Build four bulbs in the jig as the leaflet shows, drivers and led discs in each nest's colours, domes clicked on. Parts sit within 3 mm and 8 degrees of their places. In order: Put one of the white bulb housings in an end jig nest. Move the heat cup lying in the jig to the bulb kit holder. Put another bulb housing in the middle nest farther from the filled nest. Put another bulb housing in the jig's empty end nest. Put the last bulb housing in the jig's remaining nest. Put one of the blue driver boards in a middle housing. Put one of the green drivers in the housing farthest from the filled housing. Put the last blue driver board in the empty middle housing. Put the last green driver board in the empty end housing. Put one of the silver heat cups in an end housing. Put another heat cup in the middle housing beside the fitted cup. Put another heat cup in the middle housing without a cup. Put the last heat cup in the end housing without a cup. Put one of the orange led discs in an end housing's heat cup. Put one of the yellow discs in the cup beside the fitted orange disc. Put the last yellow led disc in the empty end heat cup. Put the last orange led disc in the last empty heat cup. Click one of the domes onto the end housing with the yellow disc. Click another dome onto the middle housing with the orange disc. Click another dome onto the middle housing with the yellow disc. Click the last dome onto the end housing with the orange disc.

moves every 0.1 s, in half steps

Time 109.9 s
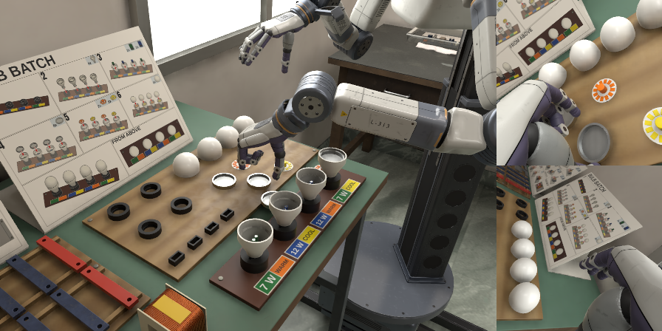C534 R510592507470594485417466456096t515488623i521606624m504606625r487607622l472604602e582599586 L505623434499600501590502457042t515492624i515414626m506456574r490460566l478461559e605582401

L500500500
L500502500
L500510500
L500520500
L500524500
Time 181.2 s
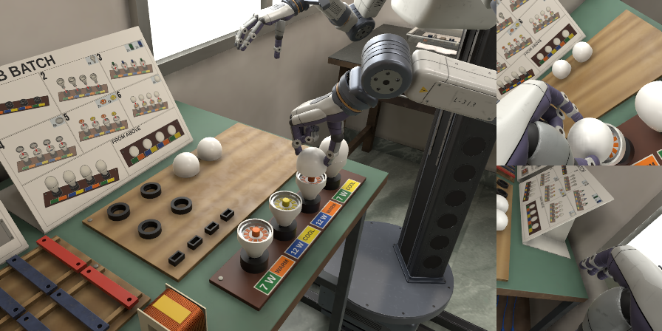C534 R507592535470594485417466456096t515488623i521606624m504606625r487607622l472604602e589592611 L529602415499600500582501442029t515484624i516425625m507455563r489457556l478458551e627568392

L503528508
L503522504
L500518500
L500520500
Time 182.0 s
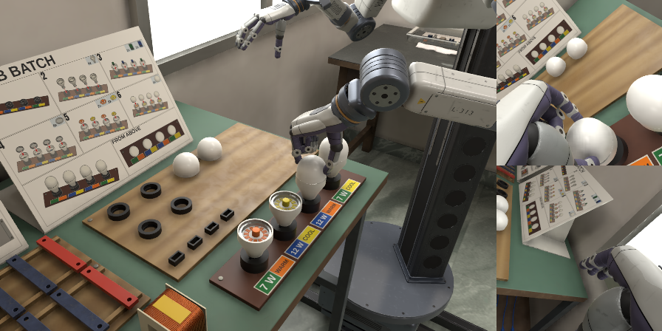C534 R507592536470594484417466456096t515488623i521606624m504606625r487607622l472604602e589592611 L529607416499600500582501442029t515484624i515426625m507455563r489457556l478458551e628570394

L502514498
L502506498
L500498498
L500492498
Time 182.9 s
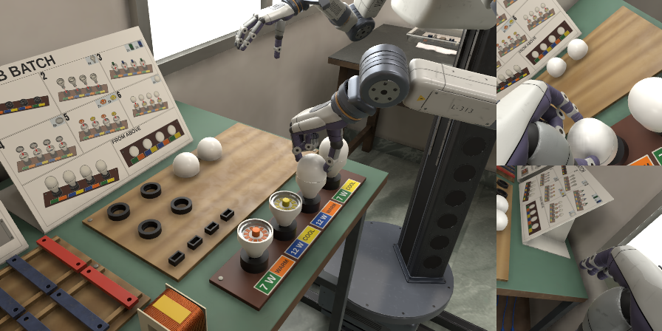C534 R507592536470594485417466456096t515488623i521606624m504606625r487607622l472604602e589592611 L529605416500600500582500442029t515484624i516425625m507455563r489457556l478458551e627569393

L500504498t501492499i501509498
L500506500t499500500i500501500
Lt500502500i500498500
Lt500504500i500496500
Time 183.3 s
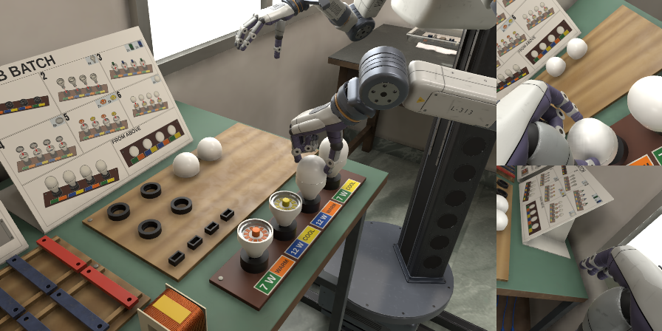C534 R507592536470594485417466456096t515488623i521606624m504606625r487607622l472604602e589592611 L529606416500600500582500442032t515486624i516423625m507455563r489457556l478458551e628569393

Lt500509500i500489500m500501503r500501502l500501501
L500498498t501509500i500489500m500501506r500501504l501503503
L500478500t500505500i499493500l501502505
L498452502t501500500m500500506r500501507l500501503
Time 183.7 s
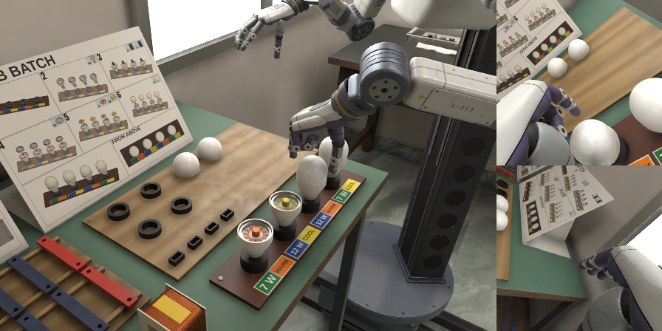C534 R507592535470594485417466456096t515488623i521606624m504606625r487607622l472604602e589592611 L529603416500600500582500443045t515494624i515413626m507456569r490458560l479461555e627569393

L488426512t500498500m500500505l500500502
L474418523t500499500m500500505l500500502
L451440543r500500502
L430474561t500501500l501500502
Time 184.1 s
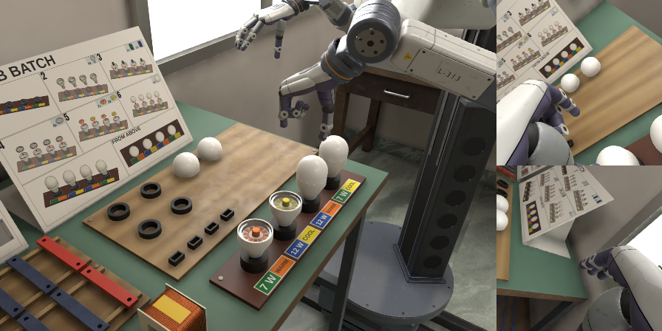C534 R507592535470594485417466456096t515488623i521606624m504606625r487607622l472604602e589592611 L522590422500600500582500442044t515493624i515413625m507456574r490459565l478461557e619564387

L421508569l501500502
L419530569e403510503
L421542569l500500502e408540529
L421544571e411558546
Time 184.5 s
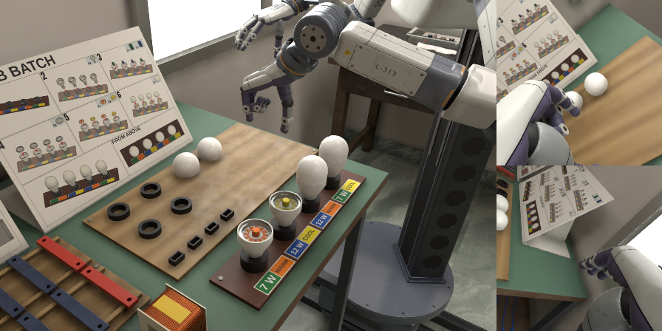C534 R507592535470594485417466456096t515488623i521606624m504606625r487607622l472604602e589592611 L506595436501600500582499442044t515494624i515413625m507456574r490459566l478461559e599564386

L422546573e415560558
L422546573r500500501
L422546573
L423548571
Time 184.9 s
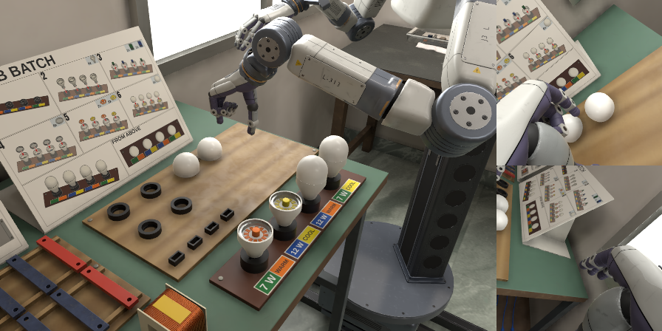C534 R507592535470594485417466456096t515488623i521606624m504606625r487607622l472604602e589592611 L492603448501600500582499442044t515494624i515413625m507456574r490459566l478461560e582575398

L425548568
L432548563
L448544548
L467538532
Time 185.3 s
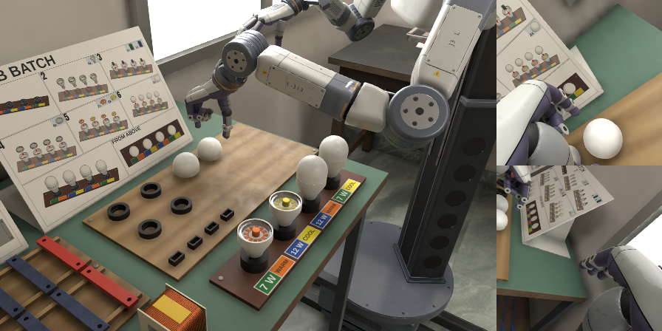C534 R507592536470594485417466456096t515488623i521606624m504606625r487607622l472604602e589592611 L477613461501600500582499442044t515494624i515413625m507456574r490459566l478461560e569580411

L485524517
hold
hold
L500500500
hold
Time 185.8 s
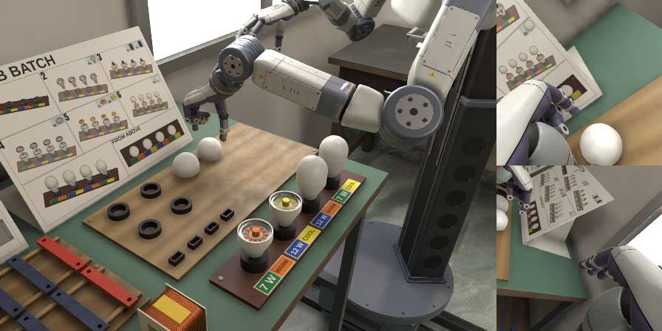C534 R507592535470594485417466456096t515488623i521606624m504606625r487607622l472604602e589592611 L476616462500600500582500442044t515494624i515413625m507456574r490459566l478461560e568582413

L500508500
L500524500
L500536500
L500538500
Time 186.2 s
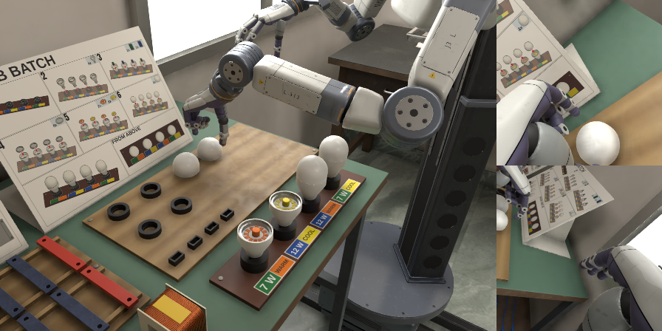C534 R507592536470594485417466456096t515488623i521606624m504606625r487607622l472604602e589592611 L476618462500600500582500442044t515494624i515413625m507456574r490459566l478461560e569583414

L500530500t500488500i501511500
L502518500
L500506500t500488500i500511500
Lt500499500i500504500
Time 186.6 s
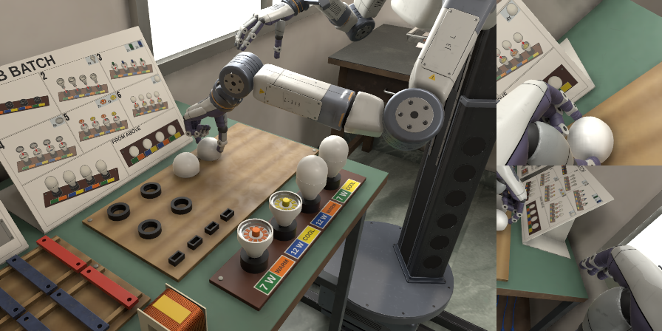C534 R507592536470594485417466456096t515488623i521606624m504606625r487607622l472604602e589592611 L476624462500600500582500442031t515485624i515422626m507456574r490459566l478461560e570583415

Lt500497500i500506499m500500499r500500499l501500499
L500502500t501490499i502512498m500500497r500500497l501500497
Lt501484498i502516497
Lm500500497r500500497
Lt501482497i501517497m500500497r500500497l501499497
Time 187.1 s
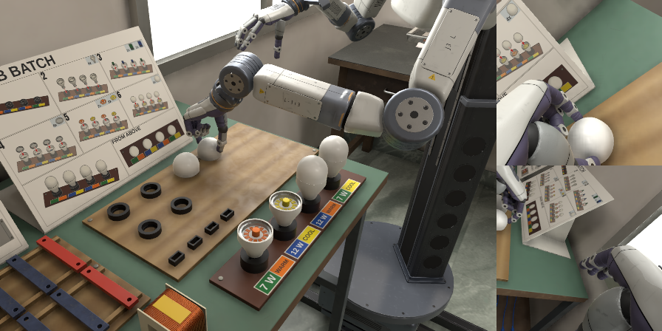C534 R507592536470594485417466456096t515488623i521606624m504606625r487607622l472604602e589592611 L476624462500600500582500442029t515484624i516424625m507456571r490459563l479461557e570583415

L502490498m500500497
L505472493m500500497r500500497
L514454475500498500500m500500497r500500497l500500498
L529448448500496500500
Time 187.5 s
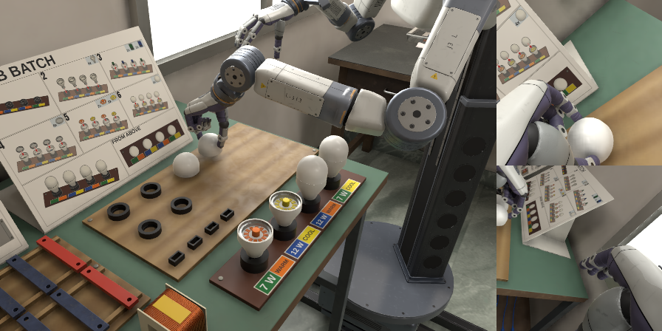C534 R507592536470594485417466456096t515488623i521606624m504606625r487607622l472604602e589592611 L478619460500600500582500443029t515484624i515424625m507456567r490459560l479460554e570582412

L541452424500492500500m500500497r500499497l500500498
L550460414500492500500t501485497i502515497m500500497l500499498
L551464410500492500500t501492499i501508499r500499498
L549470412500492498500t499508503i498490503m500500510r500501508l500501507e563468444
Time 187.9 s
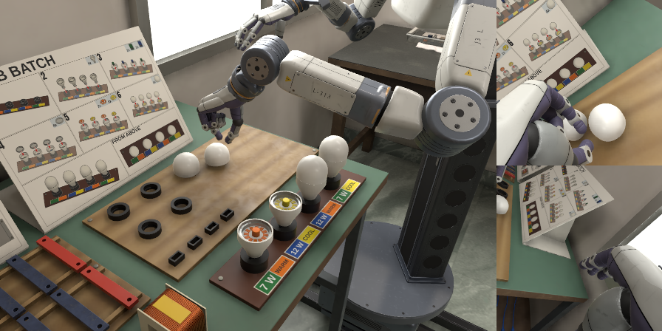C534 R507592535470594484417466456096t515488623i521606624m504606625r487607622l472604602e589592611 L486611446499600500585500447002t516466621i517442622m507456564r490459557l479459552e581576399

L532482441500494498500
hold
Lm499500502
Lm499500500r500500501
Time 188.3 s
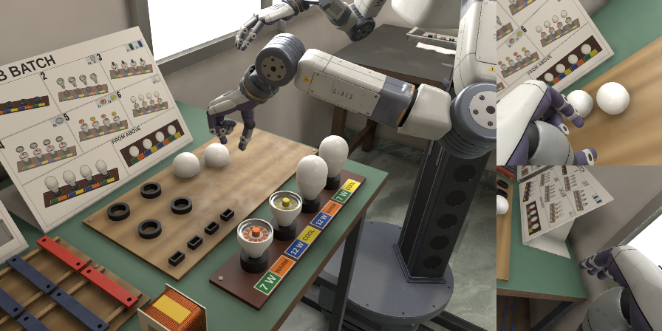C534 R507592535470594485417466456096t515488623i521606624m504606625r487607622l472604602e589592611 L491607436500600500586500449016t515475624i515431625m507456574r490460565l478461559e587574395

L497502507t500507500i500493500
L486506525t500518500i500482500
L474514549500502500500
L459522576500504500500
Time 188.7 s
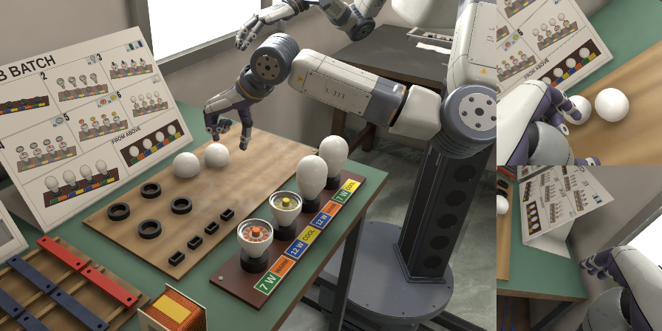C534 R507592535470594485417466456096t515488623i521606624m504606625r487607622l472604602e589592611 L489609441500600500586500449037t515489625i515417626m506456574r490460566l478461559e583576398

L454530583500504500500i500496500
L464532569500504500500t500502500
L478528545
L491514520
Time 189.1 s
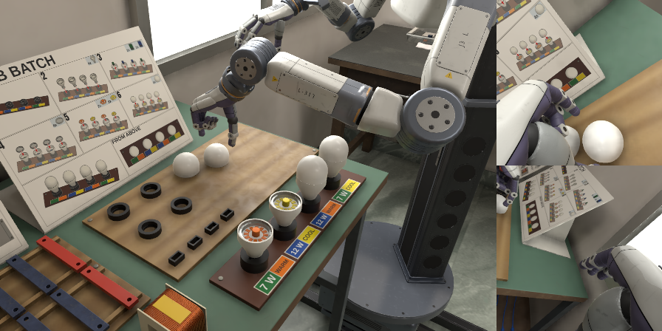C534 R507592536470594485417466456096t515488623i521606624m504606625r487607622l472604602e589592611 L481615455501600500585499447044t515494625i515413625m506456574r490460566l478461559e574581408

hold
L500500500
hold
hold
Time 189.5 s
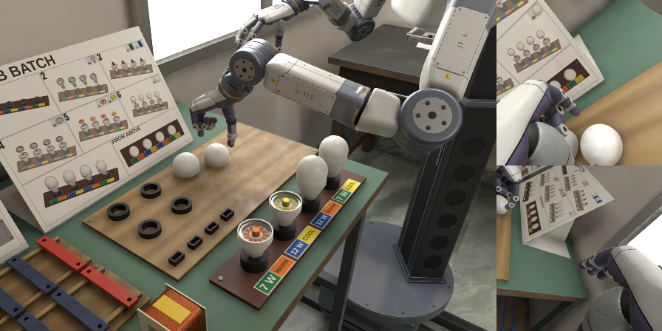C534 R507592535470594485417466456096t515488623i521606624m504606625r487607622l472604602e589592611 L481615455500600500585500447045t515494625i515413625m506456574r490460566l478461559e574581409

L500512500
L502528498
L502538498
L500536500t500499500i500502500
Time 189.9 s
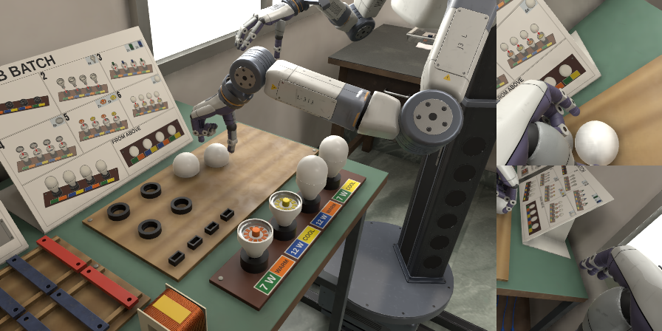C534 R507592535470594485417466456096t515488623i521606624m504606625r487607622l472604602e589592611 L481620455500600500585500447045t515494625i515413625m506456574r490460566l478461559e575582409

L500526500t500489500i500511500
L500514500i500511500
L500506500t500490500i500511500
Lt500491500
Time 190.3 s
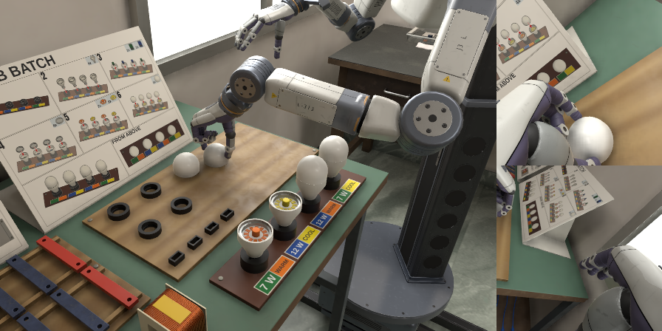C534 R507592536470594485417466456096t515488623i521606624m504606625r487607622l472604602e589592611 L481624455500600500585500447032t515486625i515422626m506456574r490460566l478461559e575583410

Lt500499499
Lt501493499i501511498m501500497r500500497l501500498
Lt501487498i502517497
L502494498t501485498m500500497r500500497l501500497
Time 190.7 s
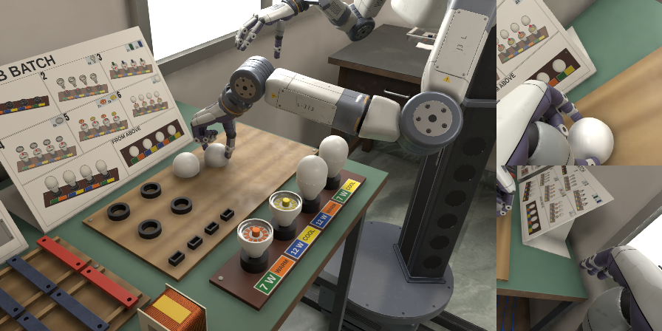C534 R507592536470594485417466456096t515488623i521606624m504606625r487607622l472604602e589592611 L481624455500600500585500447030t515486624i515425625m506456572r490460564l479461558e575583410

L504476491t501482497i502517497m500500497r500500497
L511456480t501481497m500500497r500500497l501500498
L524446455500496500500i502517497m500500497r500500497l500500498
L540448430500494500500m500500497r500500497l500500498
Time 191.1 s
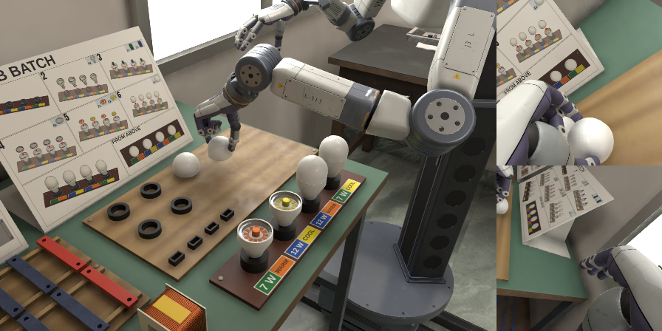C534 R507592536470594484417466456096t515488623i521606624m504606625r487607622l472604602e589592611 L484615449500600500586500448028t515484624i515425625m506456568r490460560l479461555e577580406

L548454414502492500500
L551460408502492500500t501483497m500500497r500499497l500499498
L552464405500492500500e567456441
L552464405500494500500
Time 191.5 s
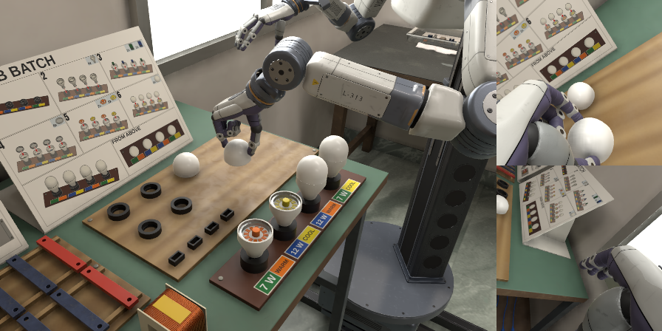C534 R507592535470594484417466456096t515488623i521606624m504606625r487607622l472604602e589592611 L493608433500600500588500453028t515484624i515425626m506456565r490459558l479460553e590572393

L552466405500494498500m500499498r499499499l500499498
L552466405500492498500
L553468407500492500500e569448465
L552470405500492500500r500499499l500499499e569462479
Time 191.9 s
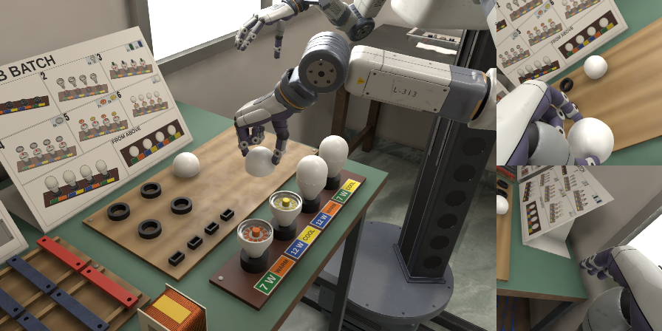C534 R507592535470594484417466456096t515488623i521606624m504606625r487607622l472604602e589592611 L504601414500600500590500457029t515484624i515425626m506455563r490459557l478459551e605561383

L553476407500492498500e564478493
L548488414500492498500
L534508439
L520520462
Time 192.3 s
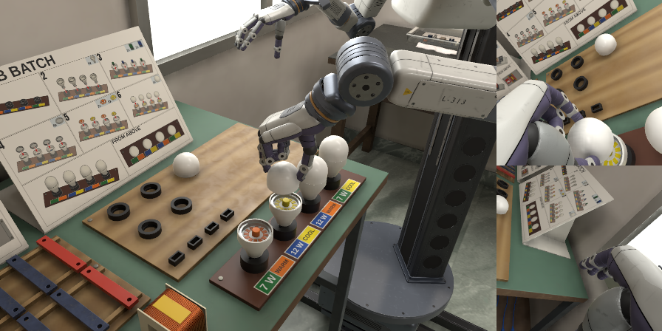C534 R507592535470594485417466456096t515488623i521606624m504606625r487607622l472604602e589591611 L514599396500600501592500462029t515484624i515425626m506455563r490458556l478458550e616559383

L509516482
hold
hold
L501514506
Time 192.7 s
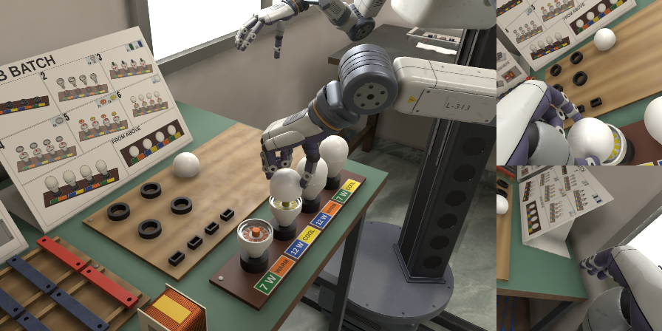C534 R507592536470594485417466456096t515488623i521606624m504606625r487607622l472604602e589591611 L515600395500600500592500462029t515484624i515425626m506455563r490458556l478458550e617559384

L501526508
L501528506500498500500
L500520502
L500520500
